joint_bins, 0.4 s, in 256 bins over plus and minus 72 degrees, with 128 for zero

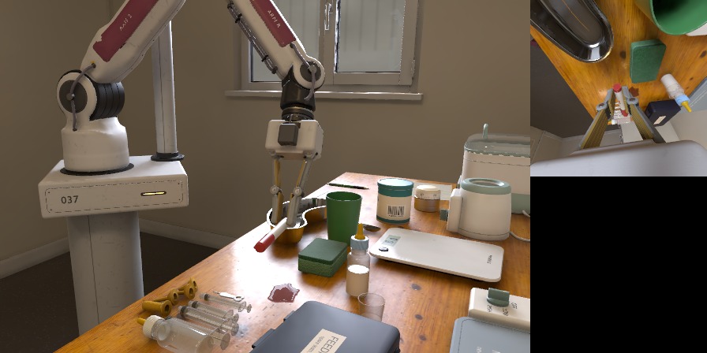R joints -57 38 106 -41 45 -52, 397 348 88, 38 -26 -89, 62 78 3, 16. Camera 1091 101 333, -93 28 -23, 29 96 0

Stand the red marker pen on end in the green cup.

128 104 140 126 112 152 18
